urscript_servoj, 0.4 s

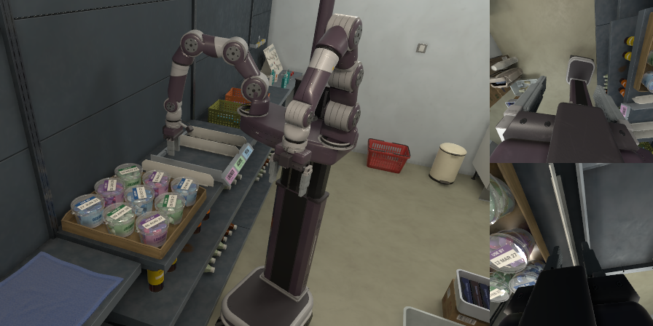R joints 59 35 39 95 0 12 11, 235 -481 136, 0 0 -100, -94 -35 0, 40. L joints 2 20 1 121 0 37 -2, 399 198 342, 0 0 -100, 0 -100 0, 94. Torso joints 974. Base. Camera 1216 614 905, -71 -51 -49, -61 78 9
servoj([1.0323, 0.6074, 0.6766, 1.6606, -0.0048, 0.2012, 0.1885]) # right
rq_move(145) # right
servoj([0.0294, 0.3573, 0.0246, 2.1106, 0.0005, 0.6498, -0.0300]) # left
rq_move(0) # left
set_torso([0.974])
set_base([0.000, 0.000, 0.0000])

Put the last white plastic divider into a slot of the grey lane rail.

servoj([0.9996, 0.6699, 0.7142, 1.6355, -0.0179, 0.1281, 0.2223]) # right
rq_move(146) # right
servoj([0.0299, 0.3568, 0.0248, 2.1115, 0.0007, 0.6493, -0.0306]) # left
set_base([0.000, 0.000, -0.0001])
